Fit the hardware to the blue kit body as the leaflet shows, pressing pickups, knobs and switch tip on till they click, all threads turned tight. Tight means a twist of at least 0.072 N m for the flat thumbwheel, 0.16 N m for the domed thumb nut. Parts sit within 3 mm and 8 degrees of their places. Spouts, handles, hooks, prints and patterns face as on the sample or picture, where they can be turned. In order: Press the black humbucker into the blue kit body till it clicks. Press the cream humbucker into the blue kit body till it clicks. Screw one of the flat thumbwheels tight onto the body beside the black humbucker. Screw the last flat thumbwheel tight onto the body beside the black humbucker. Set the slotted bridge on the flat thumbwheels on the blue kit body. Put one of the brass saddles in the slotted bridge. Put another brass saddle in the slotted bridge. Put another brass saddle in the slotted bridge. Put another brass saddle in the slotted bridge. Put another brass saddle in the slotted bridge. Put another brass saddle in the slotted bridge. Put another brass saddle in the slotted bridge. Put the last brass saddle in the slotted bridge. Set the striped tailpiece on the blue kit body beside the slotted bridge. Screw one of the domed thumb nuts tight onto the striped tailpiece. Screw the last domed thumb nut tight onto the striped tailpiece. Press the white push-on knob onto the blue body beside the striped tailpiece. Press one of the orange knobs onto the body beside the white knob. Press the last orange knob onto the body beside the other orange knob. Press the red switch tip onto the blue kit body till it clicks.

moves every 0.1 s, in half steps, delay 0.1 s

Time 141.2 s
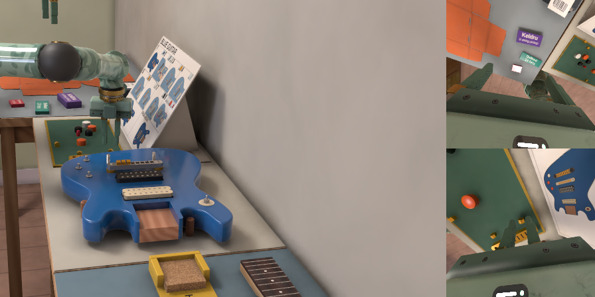C520 R431651661500600500600500506021e413580592 L359589780499600499546500411110e289552787

R500514500500508498500
R500520500500508500500
R500520500
R498514500500502500500
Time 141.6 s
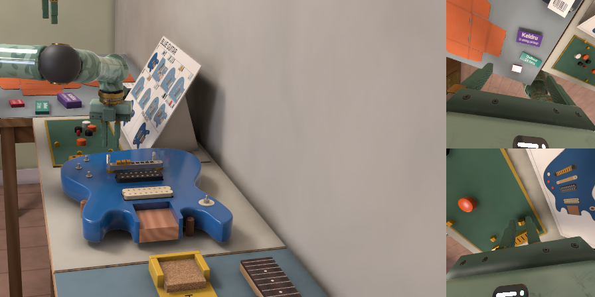C520 R431654661500600500600500502021e413581592 L359589780499600499546500411110e289552787

R498508498
hold
hold
R500500500500500500488
